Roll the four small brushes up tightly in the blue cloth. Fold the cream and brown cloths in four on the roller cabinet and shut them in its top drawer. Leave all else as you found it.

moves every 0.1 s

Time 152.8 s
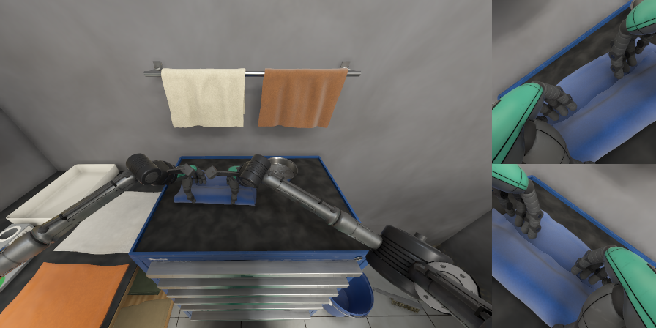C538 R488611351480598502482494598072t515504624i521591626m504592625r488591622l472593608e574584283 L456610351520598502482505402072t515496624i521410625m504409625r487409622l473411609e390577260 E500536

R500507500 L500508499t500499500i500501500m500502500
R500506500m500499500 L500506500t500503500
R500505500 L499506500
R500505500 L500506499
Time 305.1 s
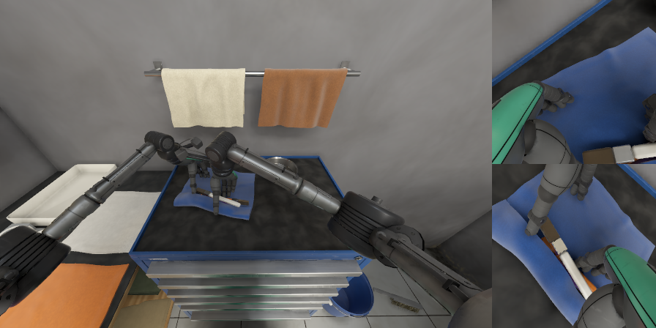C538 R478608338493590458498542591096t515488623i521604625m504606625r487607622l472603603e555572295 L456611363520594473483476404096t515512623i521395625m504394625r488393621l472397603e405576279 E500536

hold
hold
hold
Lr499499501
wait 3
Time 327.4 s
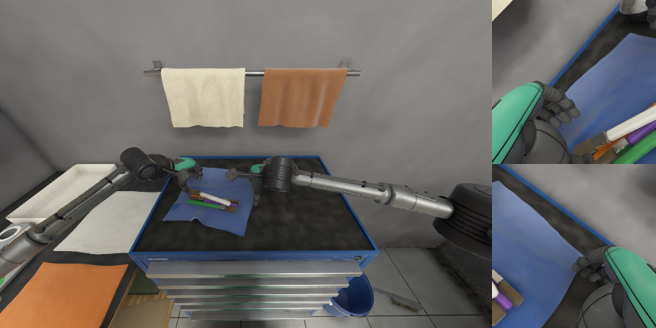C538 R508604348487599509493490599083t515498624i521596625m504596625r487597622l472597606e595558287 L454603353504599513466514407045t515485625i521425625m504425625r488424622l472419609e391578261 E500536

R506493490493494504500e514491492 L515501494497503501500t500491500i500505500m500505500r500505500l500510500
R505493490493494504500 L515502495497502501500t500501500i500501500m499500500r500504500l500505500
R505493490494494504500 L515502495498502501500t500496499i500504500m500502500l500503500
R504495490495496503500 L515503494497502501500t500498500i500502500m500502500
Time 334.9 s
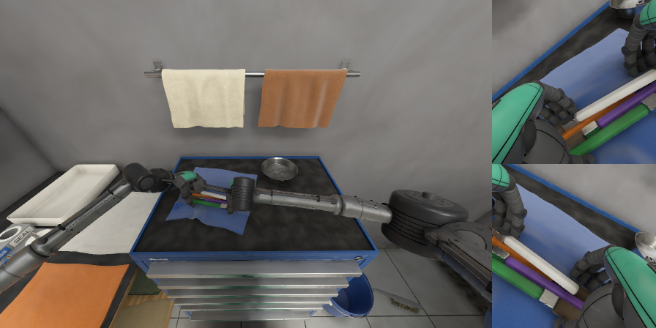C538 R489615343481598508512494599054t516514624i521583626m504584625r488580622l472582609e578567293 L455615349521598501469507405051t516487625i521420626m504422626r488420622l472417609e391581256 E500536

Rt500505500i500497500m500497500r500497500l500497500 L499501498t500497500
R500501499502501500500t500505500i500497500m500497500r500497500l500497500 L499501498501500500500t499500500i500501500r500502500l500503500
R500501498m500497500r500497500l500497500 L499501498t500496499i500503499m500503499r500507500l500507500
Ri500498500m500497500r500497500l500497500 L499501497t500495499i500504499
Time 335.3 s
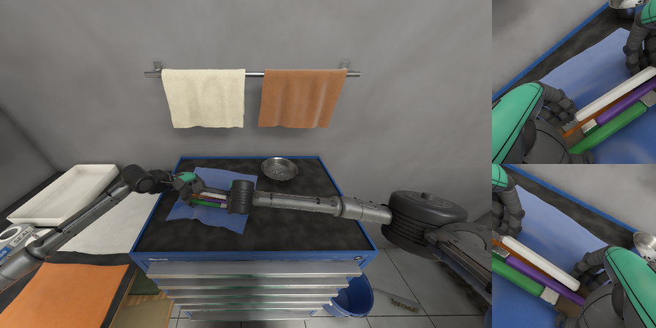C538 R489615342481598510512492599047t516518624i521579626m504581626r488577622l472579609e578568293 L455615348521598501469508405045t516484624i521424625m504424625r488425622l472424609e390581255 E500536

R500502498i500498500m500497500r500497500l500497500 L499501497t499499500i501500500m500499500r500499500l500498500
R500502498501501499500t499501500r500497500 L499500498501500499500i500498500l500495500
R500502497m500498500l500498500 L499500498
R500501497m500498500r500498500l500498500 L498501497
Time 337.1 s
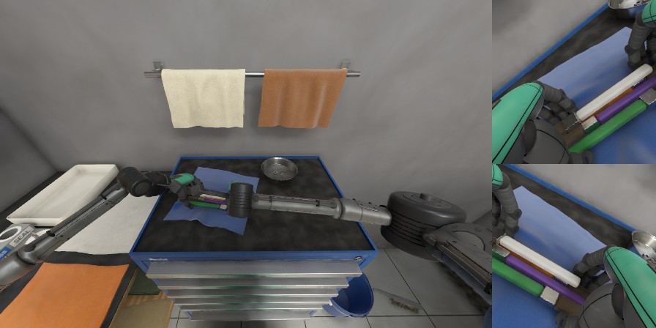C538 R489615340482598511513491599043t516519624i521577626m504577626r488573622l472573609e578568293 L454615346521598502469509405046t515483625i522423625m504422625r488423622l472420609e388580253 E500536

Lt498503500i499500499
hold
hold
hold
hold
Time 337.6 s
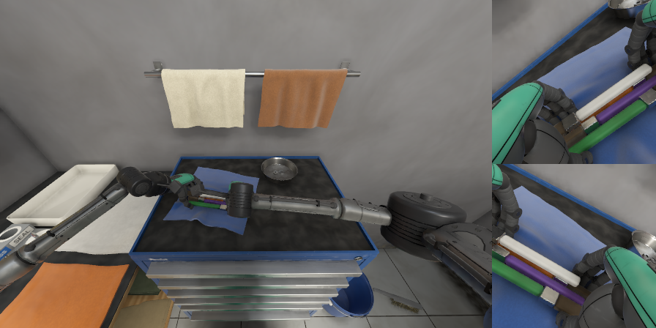C538 R489615340482598511513491599043t516519624i521577626m504577626r488573622l472573609e578568293 L454615346521598502469509405047t515484625i521423625m504422625r488423622l472420609e388580253 E500536

R500501499502501500500 L500501500502500500500t499502499
L500500500
R500501500502500500500 L500500500502500500500
R501501502502500500500 L500499502502500500500i500500501
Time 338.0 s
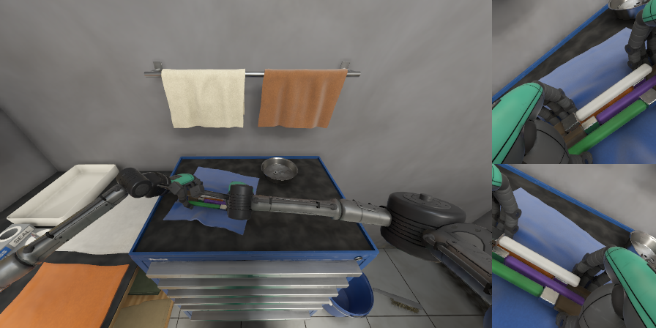C538 R489615340482598513514489598043t515519624i521577626m504577626r488573622l472573609e578568293 L454615346521598504469510406047t515485624i521423625m504422625r488423622l472420609e388580252 E500536

R501501503 L501499504t499501500
R501501504501500499500e500496502 L501500505501500500500t499500500
R501501505501500499500 L501500505501500500500
R502501506 L501500505t500499501
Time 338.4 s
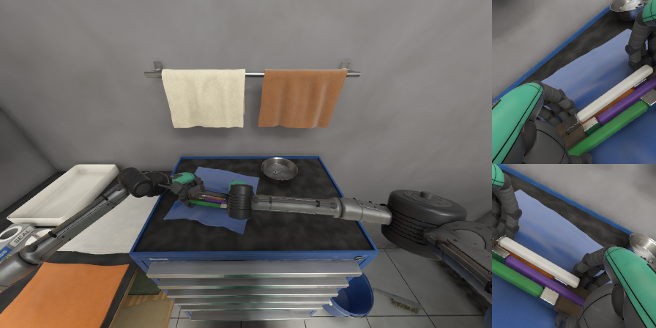C538 R489614342483597515513488598044t515518624i521577626m504577626r488572622l472573609e578567293 L455614348521598506469512406048t514486624i521423626m504422625r488423622l472420609e389581253 E500536

R501502505501500500500 L501500505501500500500t500498501
R502502505r500499500 L501501504t501498501
R501501505501500500500 L501501504501500500500t501497500
R502501506 L501501505
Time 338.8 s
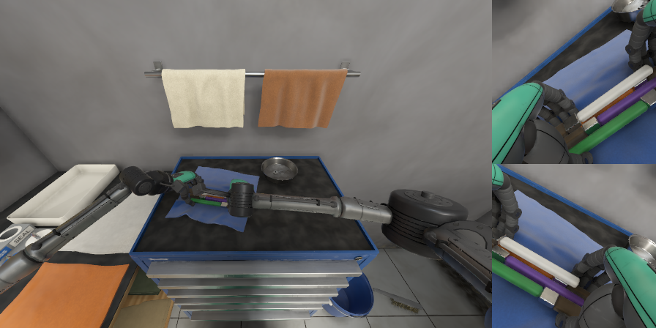C538 R489614344483597515513487598044t516518624i521577626m504577626r488572622l472573609e578567293 L455614350521598506469513406047t515485625i521423626m504422625r488423622l472420609e390581254 E500536

R501502506502500500500 L501501505501500500500
R501502505 L501501505
R501502503
hold
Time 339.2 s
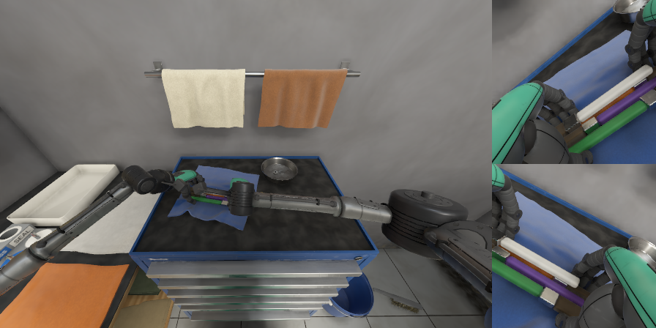C538 R489614345482597516513486598044t516518624i521577626m504577626r488572622l472573609e578567293 L455614351521598507469514406046t515484625i521423626m504422625r488423622l472420609e391582255 E500536

hold
hold
R500501500503500499500t500506499i500498499m500498499 L500500499504500499500i500502500r500504500l500505500
R499500498505501497500t500507499i500497499 L500499497507500499500t500494499i500504499m500501500r500506500l500506500
R498499497507501497500 L499499495509500499500i500504499m500502500
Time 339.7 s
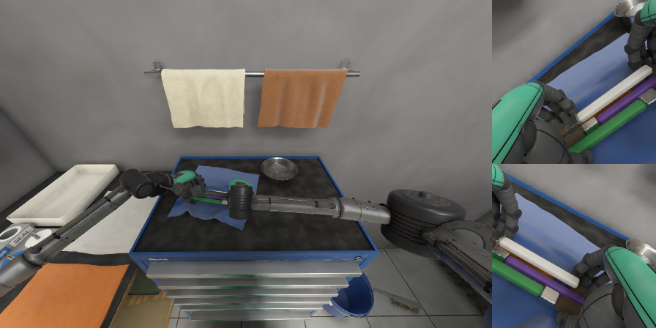C538 R489614344485597520514482597040t516520624i521575625m504575625r488572622l472573609e577567293 L455614350522597513469519407044t515482624i521424625m504423625r488427622l472425609e390582253 E500536

R498499496507501497500m500499500 L499499495508500498500t500494499i500504499l500503500
Rt500505500m500499500 L500500497505500498500
Ri500498500l501499500 L501500499502500499500m500501500r500502499
Rm500499500 Lt500496500i500504500l500501500
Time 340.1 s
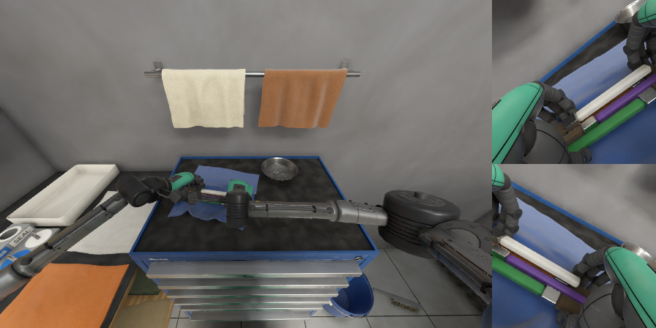C538 R489614344487596525514476596038t515521624i521574625m504575625r488573622l472573609e576568293 L455614350523595519470525408041t515480624i521424625m504424625r488429622l472427609e388582249 E500536

Rt500505499
Ri500498500m500498500l500499500 Lt501495500i500504500m500501500r500501500
Li500505500l500501500
Lt501500500i500502500m500501500r500496500l500496500
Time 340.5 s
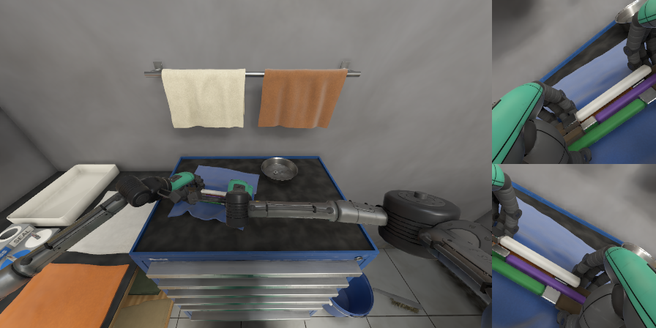C538 R489614344487596525514476596038t515521624i521574625m504574625r488573622l473572609e576568293 L455614350523595519469525408040t515480624i521425626m504425625r488429622l472428609e388582249 E500536

hold
L500501500i501502499r500496500
Ri500498500 Lt500499500i501503499r500499500
R500500501t500504500m500499500r500499499l500501500 L500500501t500506500i501497499m500494500r500494500l501494500
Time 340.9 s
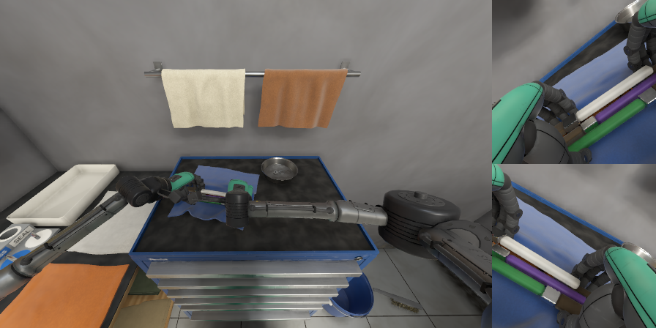C538 R489614344487596525514477596037t515521624i521574625m504574625r488573622l473572609e576568293 L455614350523595519469525408041t515481624i521424625m504426625r488425622l472424609e388582249 E500536

R500499502499500500500t500498500i500502500m500503500r500503500l500506500 L501500502499500501500t500510500i500493500m500492500r500492500l501492500
R501499503498500500500t500492500i500507500m500507500r500508500l500508500 L501500503498500501500t500511500i500492500l500493500
R501498504498500500500t500490500i500508500m500508500r500510500l500511500 L501499503498500500500t500509500i500495500r500497500
R501496503498500501500t500491500l500508500 L501497502497500500500t500507500i500499500
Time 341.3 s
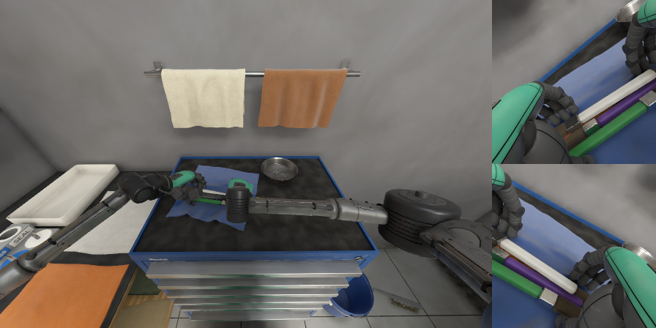C538 R489613345487596523514479597052t515514624i521581625m504581625r488581622l472582609e576567293 L455613350523596516469523408058t515490624i522417625m504418625r488417622l472416609e389582251 E500536

R500493500497499501500t500493500 L500494500497500500500t500505500
R500491498497500501500t500497500 L500491498496500501500
R500489498497500501500t500500501 L499488498496500501500t500498500
R500488498497500501500t500501500 L500488498496500501500t500496500
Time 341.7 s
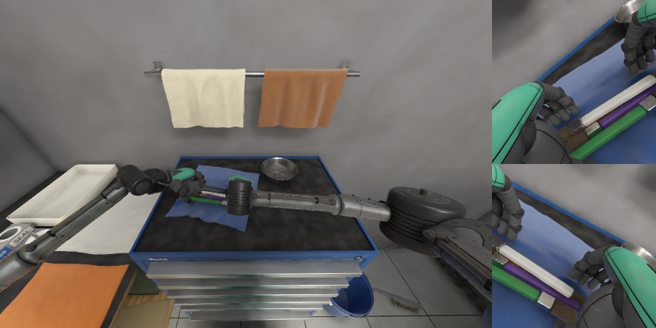C538 R489610344485597519514483598057t515510624i521582625m504582625r487583622l472585609e577566294 L455610350521597511469517406060t515493624i522417625m504418625r488417622l472416609e389581253 E500536

R501488498497500501500e502492503 L499488498496500500500t500496500
R500491498497500501500t500501500 L500491498497500500500t500497500
hold
hold
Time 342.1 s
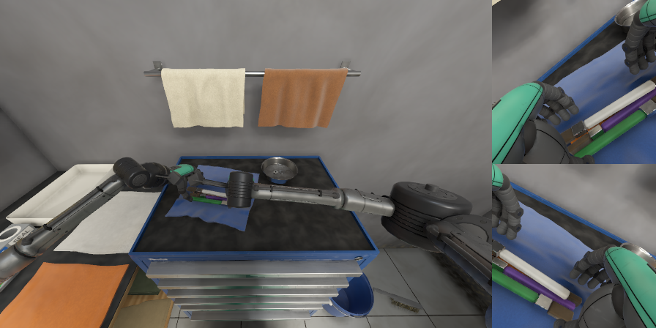C538 R489607343484597516514487598056t515511625i521582625m504582625r487583622l472585609e578564294 L455607349521597508469514406057t515489624i522417625m504418625r488417622l472416609e389579255 E500536

hold
R501500493499501499500t500503500i500497500m500497500r500497500l500498500 L495500496499499502500t500497500i499503500m500503500r500503500l500502500
R501500486497501497500t500508500i500492500m500492500r500492500l500492500 L490499491497497504500t500491500i499509500m500508500r500508500l500508500
R501499481496502497500t500512500i500488500m500488500r500488500l500489500 L487499488497496505500t500488500i500512500m500512500r500512500l500512500
R501499482495502497500t500511500i500488500m500488500r500488500l500489500 L487499487497496504500t500489500i500512500m500512500r500512500l500511500
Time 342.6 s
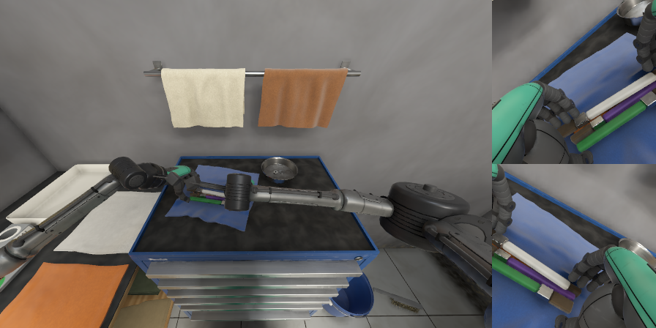C538 R490607339487598513515489598042t515518625i521575625m504575625r487576622l472577609e577564294 L452607346517598506472510405042t515482624i521425625m504425625r488424622l472423609e387577253 E500536

R501499482495502497500t500505500i500495500m500495500r500495500l500496500 L488500488497496504500t500499500i500501500m500501500r500506500l500505500
R501500483496502496500t500503500i500496500m500497500r500496500l500496500 L488499489497497505500t500492498i500504499m500501499r500504500l500503500
R501501484496502497500i500499500 L489500489497497505500t499498500i500503500m500502500
R501502485496501498500t500507498i500496499m500497499 L490501489497497504500t500497500i500504500r500501500
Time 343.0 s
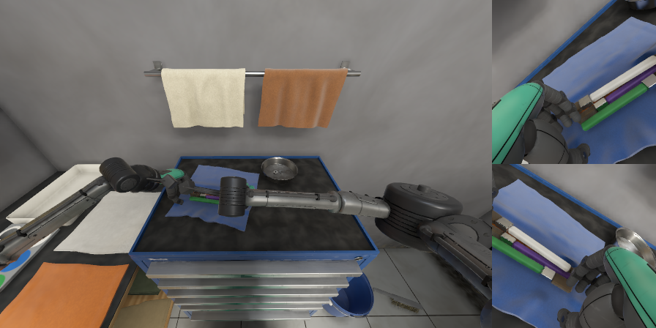C538 R490607332491599507518494598029t515524625i521568625m504568625r488569622l472571609e575565295 L447606341511599503476505403029t515474623i521431625m504430625r488432622l472429609e384574251 E500536

R501504488497501499500t500502500i500499500m500499500 L492503490497497502500t500499500i500501500m500501500
R501505490497501500500t500507498i500496499m500498499e500500500 L494504491498498501500t501489498i500505499m500503499
R501506492t500499501i500501501m500501501 L495505492498498500500t500499500i500501500m500501500
R501506493498501500500m500501500 L495506493498499500500t500495499i500503500m500502500
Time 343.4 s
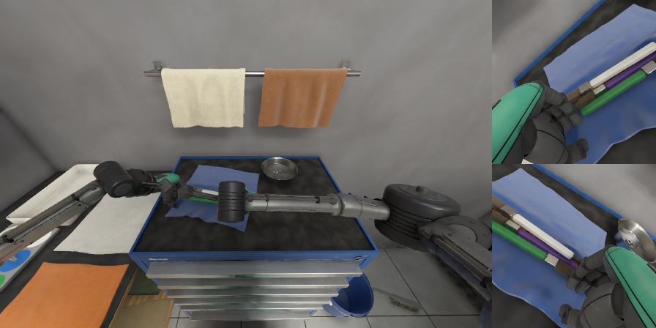C538 R491608327492600503519498598021t515530623i521565625m504566625r488568622l472570609e575566295 L444608338509600500479502402019t516469623i521435625m504433625r488432622l472430609e382572248 E500536

R501507495t500497501 L496506494498499500500t499505502i500497501m500499501
R500506497 L497507496
R500506499 L498507498t500504501
R500507499 L499508498
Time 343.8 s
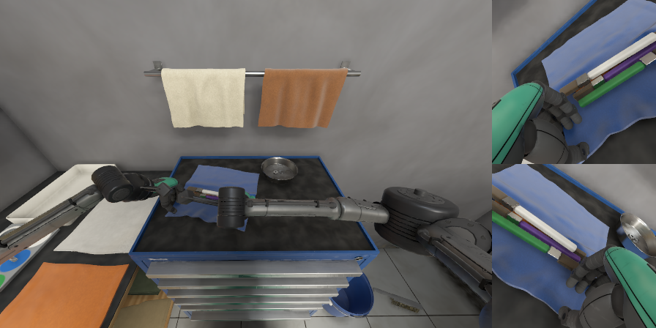C538 R491611326492600502519499598026t515527624i521567626m504568625r488568622l472570609e575567294 L443611336509600498480500402026t515473625i521433625m504432626r488432622l472430609e381571246 E500536

R500507499 L500507499
R500507500 L500507500
R500504500
hold
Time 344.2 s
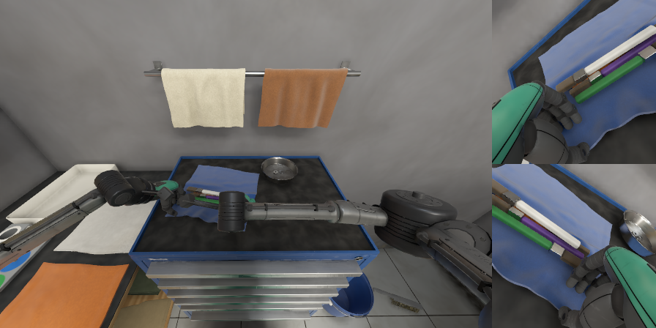C538 R491614326492600502519499598026t515527624i521567626m504568625r488568622l472570609e575568293 L442614336509600498480500402026t515474624i521433626m504432626r488432622l472430609e381572245 E500536

hold
R500501501 L500501500
R501502502 L500502500
R501503503 L500503501
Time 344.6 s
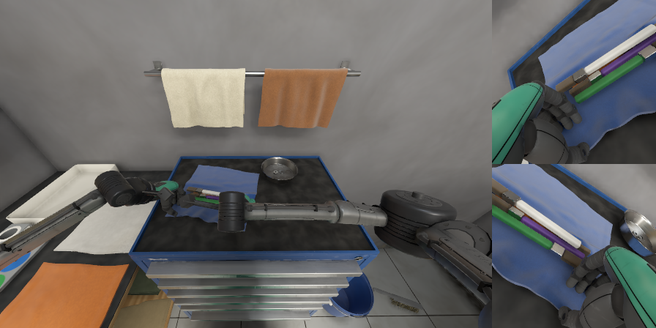C538 R491614326492600502519499598026t515527624i521567626m504568625r488568622l472570609e575568293 L442614336509600498480500402026t515474624i521433626m504432626r488432622l472430609e381572245 E500536

R501502503 L500502501
R500502502
R500501501m500500501
hold
L500501500
hold
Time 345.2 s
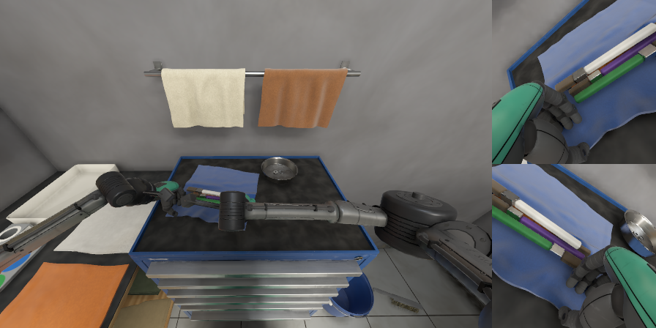C538 R491615327492600502519499598025t515527624i521567626m504566625r488568622l472570609e575568293 L442615336509600498480500402026t515474624i521433626m504433625r488432622l472430609e381573246 E500536

Rm500501501
Ri500501499
Rm500502501 L500501500
R500502500 L500502500
hold
Ri500500501 L500502500
R500502500
R500503500m500503501 L500503500
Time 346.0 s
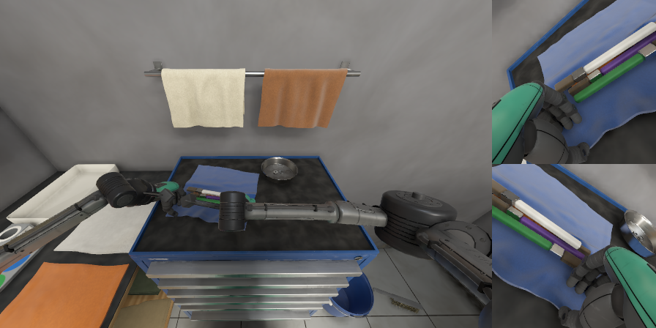C538 R491615327492600503519499598025t515527624i521568626m504566625r488568622l472570609e575568294 L442615336509600499480500402026t515474624i521433626m504433625r488432622l472430609e381573246 E500536

Lm499500500
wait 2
Rt500505500i500494500m500496501r500495500l500495500 Lt500495500i500506500m500504500r500505500l500505500
L500503500
Rt500505500i500494500m500496500r500494500l500494500 Li500506500m500504501r500505500l501506500
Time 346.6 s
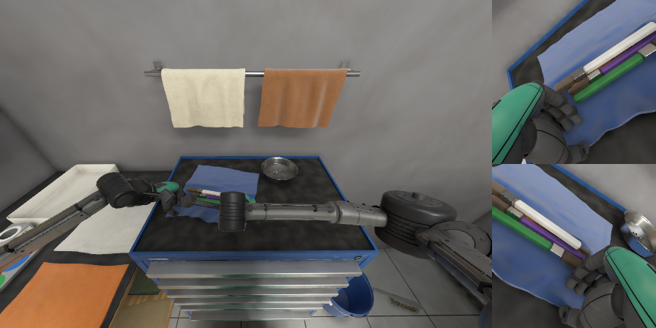C538 R491615327492600503519499598019t515530624i521563626m504564625r488564622l472566609e575568294 L442615336509600499480500402019t515471624i521437626m504436625r488436622l472433609e381573246 E500536

Rt500505500i500493500m500495500r500494500l500494500 Lt500496500i500506500m500504501r500505500l501506500
Rt500504500i500494500m500496500r500494500l500494500 Lt500496500i500506500m500504501r500505500l500506500
Rt500504500i500493500m500496501r500494500l501494500 Lt500496500i500506500m500505500r500505500l500506500
Rt500505500i500493500m500496501r500494500l501494500 Lt500496500i500507499m500505500r500505500l500506500
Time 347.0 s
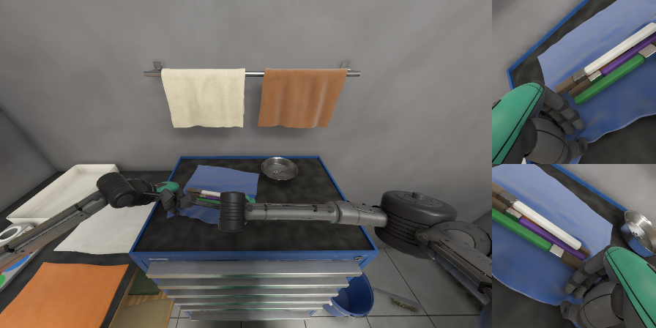C538 R491615327492600503519499598009t515534625i521557626m504558625r488557622l472559610e575568293 L442615336509600499480501402009t515466624i521443626m504441625r488441622l472440609e381573246 E500536

Rt500506500i500492499m500496501r500494500l500494500 Lt500495500i500507499m500504500r500505500l500506500
Rt500507499i500490497m500496500r500494500l500494500 Lt500495500i500506499m500504500r500505500l500506500
Rt500508499m500495500r500494499l500494500 Lt500494500i500506500m500504501r500505500l500506500
Rt501504499i500496499r500495499l500495500 Lt500493500i500506499m500504501r500506500l500505500
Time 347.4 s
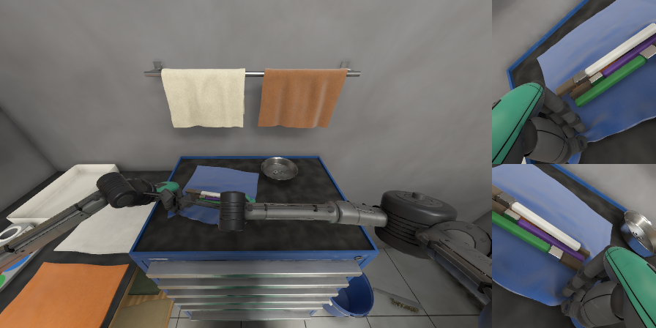C538 R491615327492600503519499598002t514536625i522552626m504554625r487550622l472552610e575568294 L442615336509600499480500402003t515464625i521447626m504446625r488447622l472448610e381573246 E500536

Ri499498499m500496500 Lt500498499i500506498m500505500r500506500
Rt501510497i499495498m500499499r500498500 Li500504499m500506500
Rt502519494i499491496m500498498 L500503500t500489497i499506498m500502499
Rt503527490i499488495m500496498 Lt501480495i499509497m501503498
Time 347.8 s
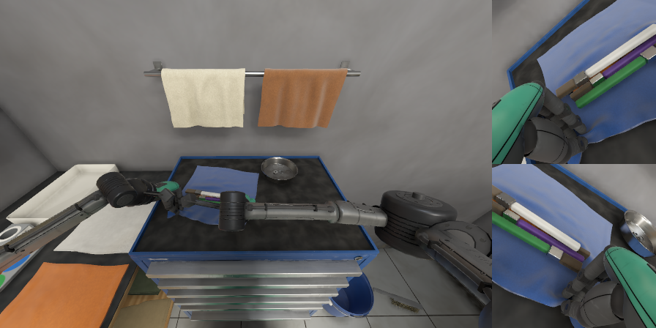C538 R491615327492600503519499598001t514535626i521550626m504552624r487547622l472549610e575568293 L442615336509600499480500402001t515466626i521449626m504450626r487453622l472451610e381573246 E500536

R500502499t503528489i499487495 Lt502472491i498513495m501504497
R500502500 Lt502471489i498515494m501505497
Rt503528489m501495498 L500503500m500506497
hold
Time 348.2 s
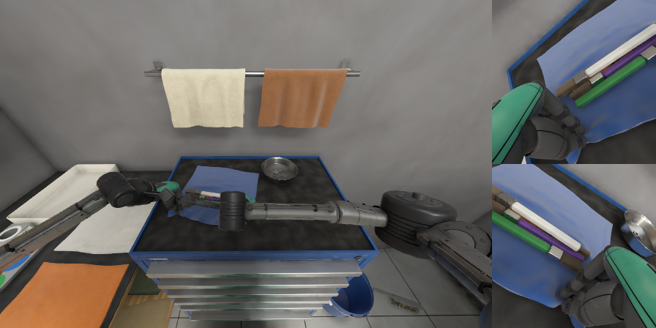C538 R491615327492600503519499598000t515537625i524549625m504551625r487547622l472549610e575568294 L443615336509600499480500402000t514462626i519448626m504449625r487453622l472451610e381573246 E500536

R500503500
Ri496488495m500495498 Li501516494
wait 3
R500502500 L499504500
hold
L499503500
R500503501
hold
R500503500
hold
hold
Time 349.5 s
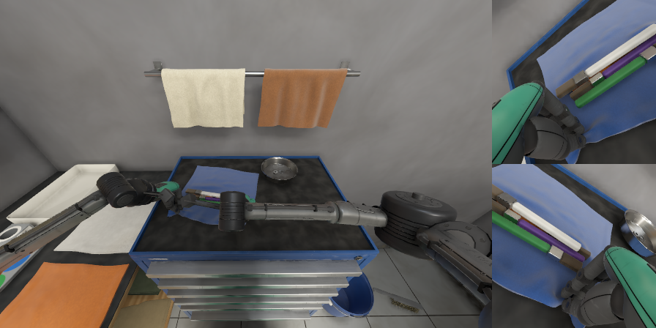C538 R491615327492600503519499598000t514537625i523550626m504551625r487547622l472549610e575569294 L443615336509600499480500402000t514462626i519448626m503449625r487453622l472451610e381573246 E500536

R500500502499500500500 L499500501
R501496503 L498497502499499501500
R501494504 L498494502
R502492504 L499492502
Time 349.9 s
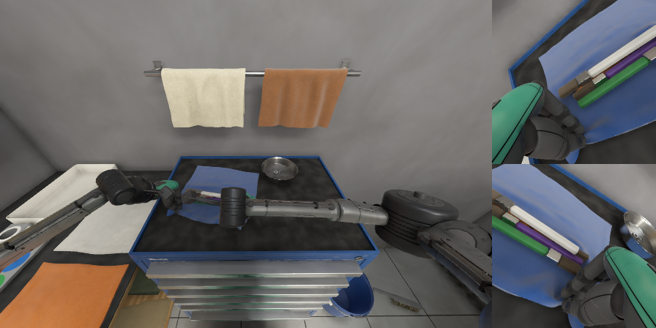C538 R491613328492600502519500598000t514537625i523550626m504551625r487547622l472549610e575568293 L442613336508600498481499402000t514462626i519448626m503449625r487453622l472451610e382573246 E500536

R502492504 L500491503
R501491504499500500500 L500491503
R501492504 L501492504
R501492505 L501493505
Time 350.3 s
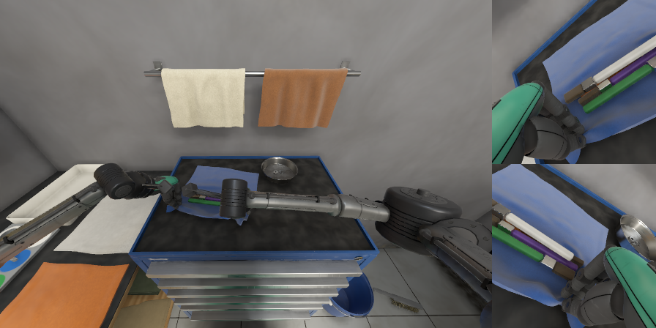C538 R492610330492600501519501598000t514537625i523550626m504551625r487547622l472549610e576567294 L442610338508600498481499402000t514462626i519448626m503449625r488453622l472451610e382573248 E500536

R501493506 L501494505
R501493506 L501494505
R501494506 L501493506
R502495507 L501494506
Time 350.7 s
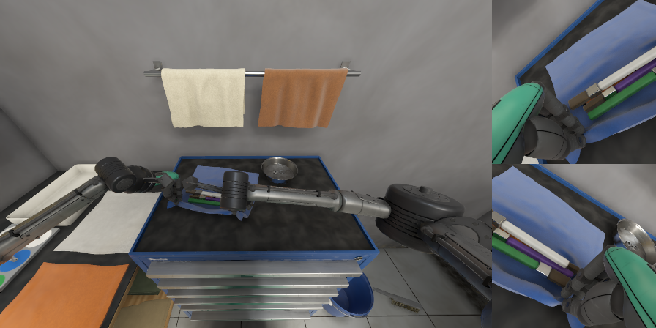C538 R492607332492600501519501598000t514537625i523550626m504551625r487547622l472549610e576565294 L443608340508600498481499402000t514462626i519448626m503449625r488453622l472451610e383573250 E500536

R502496508 L502495507
R502496508 L502496507
R502497508 L501496507
R502497508 L501496507
